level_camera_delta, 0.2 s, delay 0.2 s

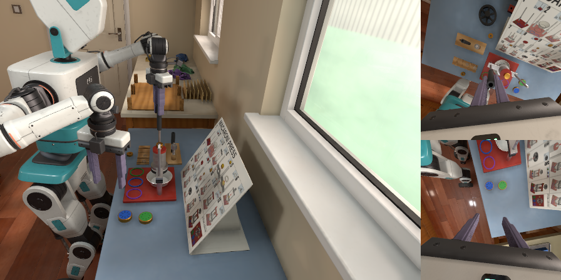R -252 519 625, 0 100 0, 98 0 -20, 68. L -172 459 1021, 0 100 0, 63 0 -77, 19. Base. Camera 786, 4 49 87, 100 -9 0

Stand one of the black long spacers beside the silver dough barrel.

R500500500 L500521500500500500482 B500500500
